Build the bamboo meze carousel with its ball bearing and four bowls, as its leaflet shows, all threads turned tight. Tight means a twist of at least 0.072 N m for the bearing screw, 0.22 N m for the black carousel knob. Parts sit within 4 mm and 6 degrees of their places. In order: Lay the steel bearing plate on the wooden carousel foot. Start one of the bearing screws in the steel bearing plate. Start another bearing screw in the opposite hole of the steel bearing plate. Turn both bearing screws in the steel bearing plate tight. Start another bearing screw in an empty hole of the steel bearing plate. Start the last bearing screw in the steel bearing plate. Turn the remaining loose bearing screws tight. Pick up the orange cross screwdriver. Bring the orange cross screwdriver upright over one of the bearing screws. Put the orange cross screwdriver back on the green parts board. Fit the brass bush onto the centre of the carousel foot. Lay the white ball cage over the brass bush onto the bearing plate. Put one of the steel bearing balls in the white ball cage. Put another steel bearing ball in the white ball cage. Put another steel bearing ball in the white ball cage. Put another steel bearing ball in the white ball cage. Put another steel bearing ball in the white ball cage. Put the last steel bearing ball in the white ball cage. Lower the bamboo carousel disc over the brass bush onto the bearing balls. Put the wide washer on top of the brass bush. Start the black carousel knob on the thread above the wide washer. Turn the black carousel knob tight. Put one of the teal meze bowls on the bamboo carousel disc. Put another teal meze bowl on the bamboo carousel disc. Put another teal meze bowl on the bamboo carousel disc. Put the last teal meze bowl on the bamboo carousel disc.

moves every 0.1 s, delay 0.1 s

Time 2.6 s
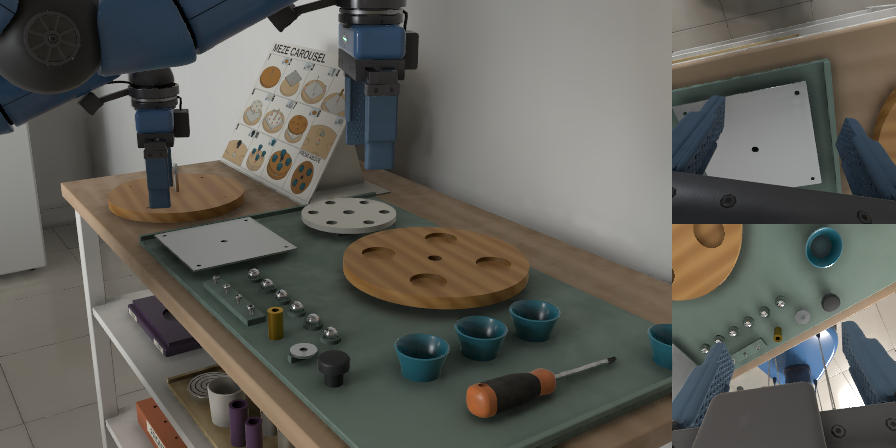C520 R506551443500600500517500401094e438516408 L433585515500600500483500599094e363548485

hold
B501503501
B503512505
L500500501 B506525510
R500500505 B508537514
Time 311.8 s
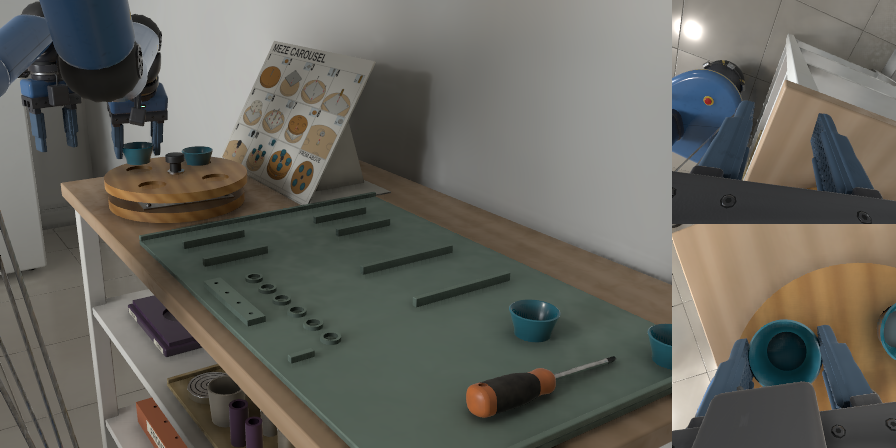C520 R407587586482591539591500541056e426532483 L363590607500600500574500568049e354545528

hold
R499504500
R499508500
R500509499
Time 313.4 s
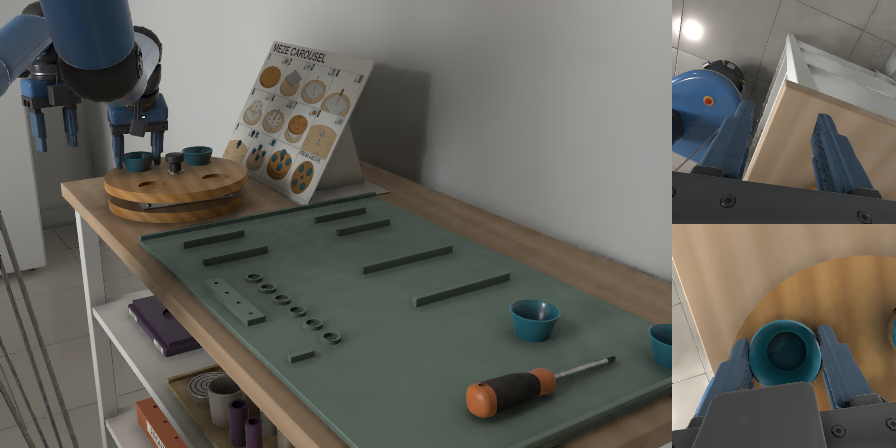C520 R407591585483591539591500541056e426532483 L363590607500600500574500568049e354545528

hold
R500500500500500500514
hold
R500499500
hold
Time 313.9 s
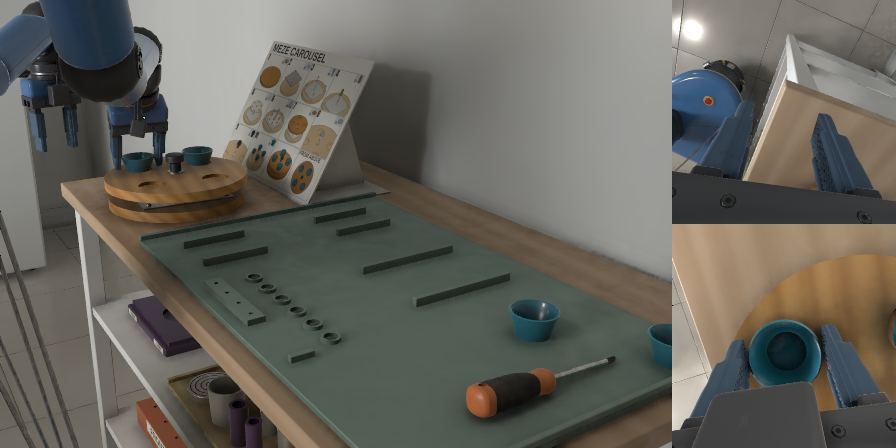C520 R407591585482591539591500541070e426532483 L363590607500600500574500568049e354545528

R500498500
R500488499
R501477499
R506471495500501500500
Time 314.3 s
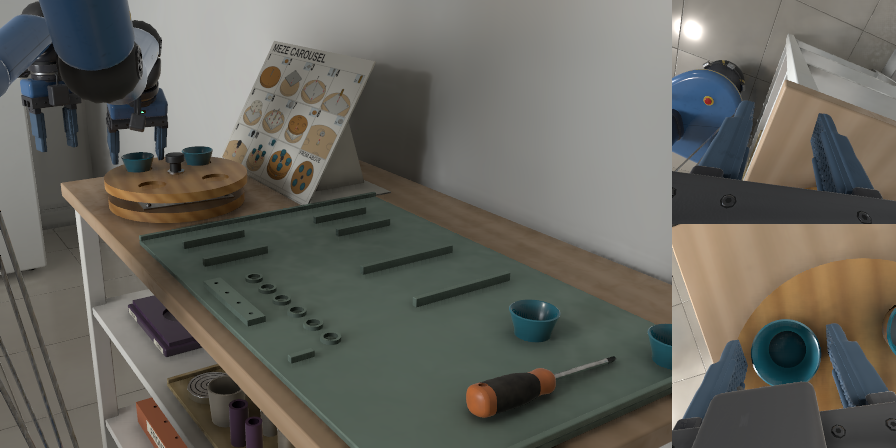C520 R407586585482591539591500541070e426532483 L363590607500600500574500568049e354545528

R513470488499503500500
R527482475499506500500
R540496464499509500503
R545503459499511500500
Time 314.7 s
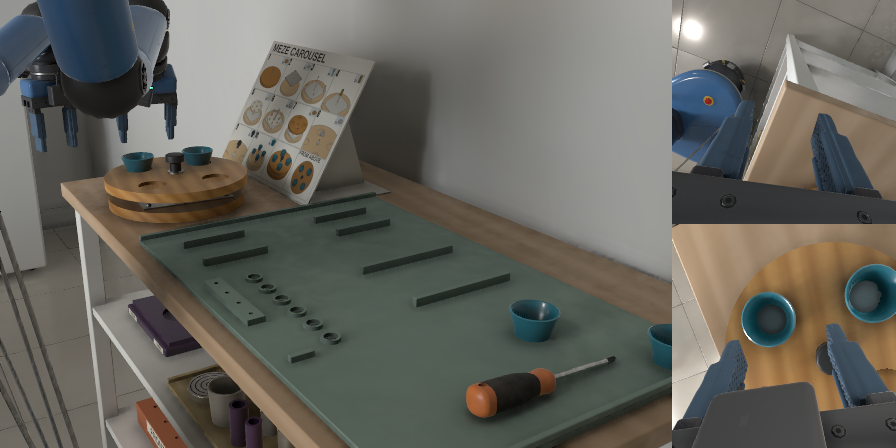C520 R418578575486591539595500532070e430538473 L363590607500600500574500568049e354545529

R546504458499511500500
R547505458499512500500
R547505458499513499500
R546505458498514499500
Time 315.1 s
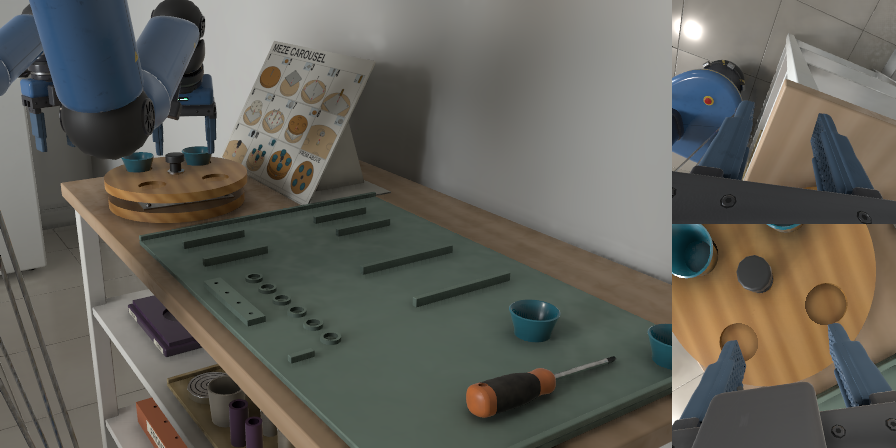C520 R439579556494591540599501515073e434545455 L363590607500600500574500568049e354545529

R546504458498515500500
R547504458499516500500
R548505458499516500500
R547505458499517500500
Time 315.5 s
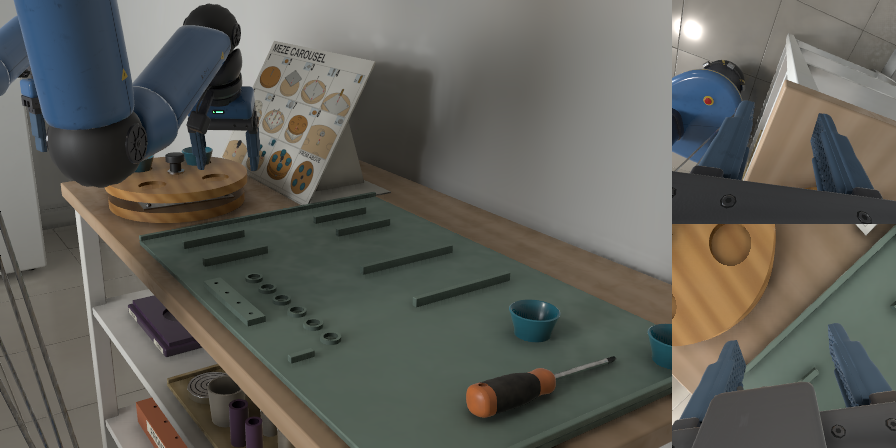C520 R462581536504592539599501488073e435548441 L363590607500600500574500568049e354545529

R547505457499518500500
R547505457499519500500
R547504458499520499500
R547504457498521499500
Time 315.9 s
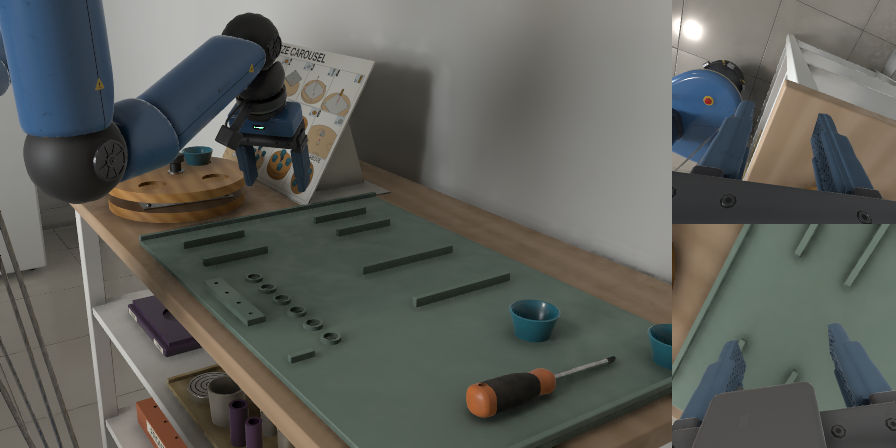C520 R481583519513592536593501463073e432548432 L363590607500600500574500568049e354545528

R547505457498521500500
R548505457499521500500
R548504457499521500500
R547504456499521500500
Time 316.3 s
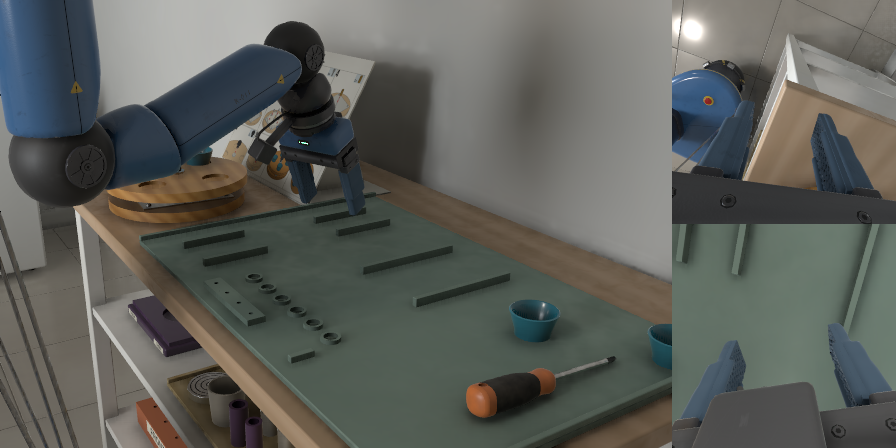C520 R501584500523593529577501436073e431548431 L363590607500600500574500568049e354545528

R547504456499521500500
R547504456499521500500
R546504456499520500500
R546504456499519500500
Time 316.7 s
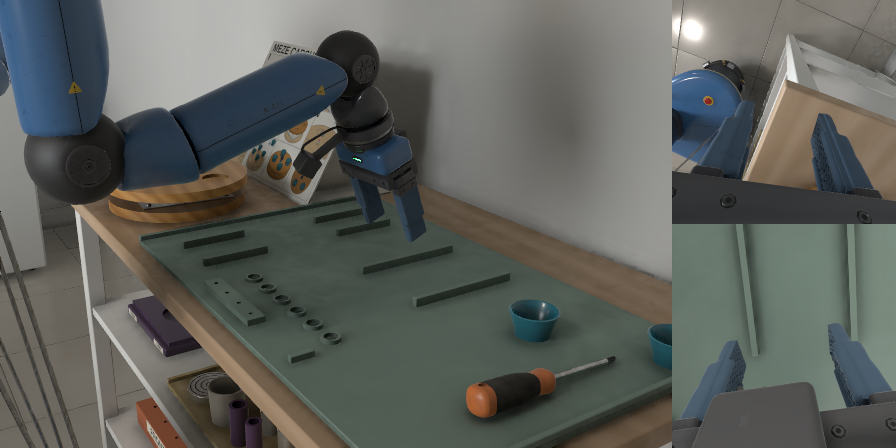C520 R522586481529593520554502416073e435548433 L363590607500600500574500568049e354545528

R547504456498519500500
R547504456498518500500
R546504456499517500500
R545504457499516500500
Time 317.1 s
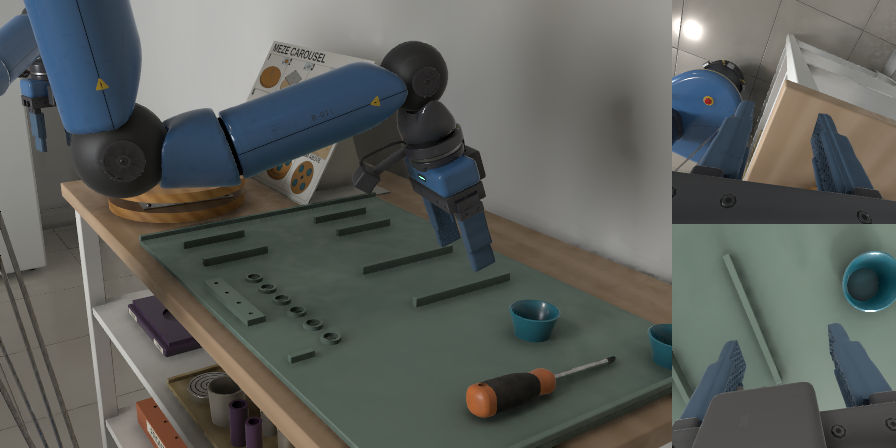C520 R542588462533594511529501404073e447547436 L363590607500600500574500568049e354545528

R542505460499514500500
R530511470499510500500
R517516483500506500500
R507511493
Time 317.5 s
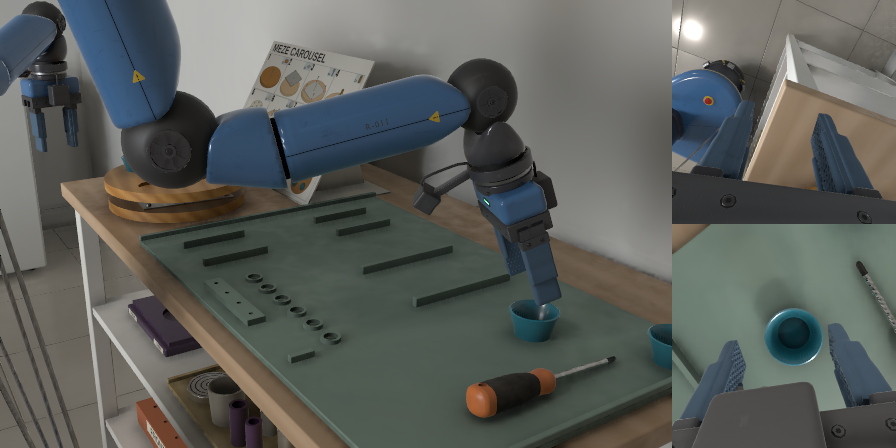C520 R556593449533594505514501401073e457544435 L363590607500600500574500568049e354545528

hold
hold
R499508500
R499516500
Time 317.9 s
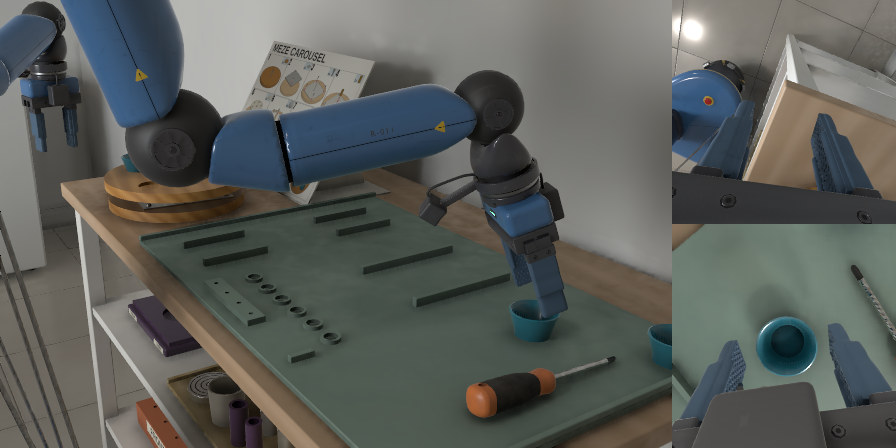C520 R556595449534594505514500401073e457544435 L363590607500600500574500568049e354545528

R499518500
R500516500
R500510500
hold
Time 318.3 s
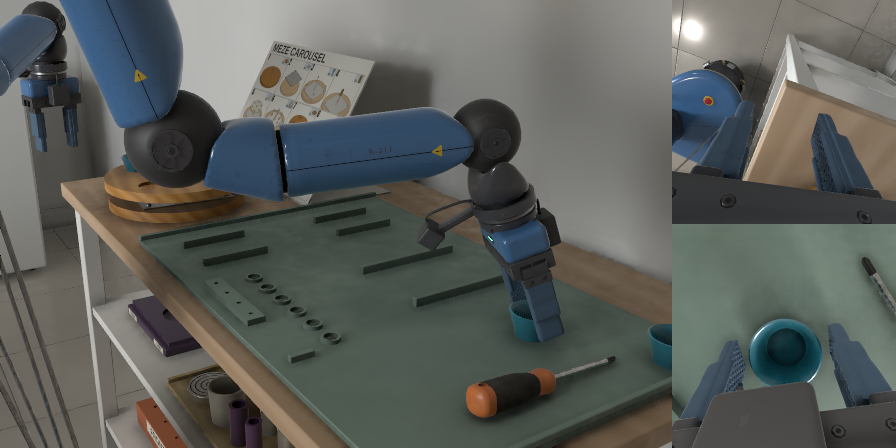C520 R556602449534594505514500401073e457544435 L363590607500600500574500568049e354545528

hold
R500499499500500500475
hold
R500500500
hold
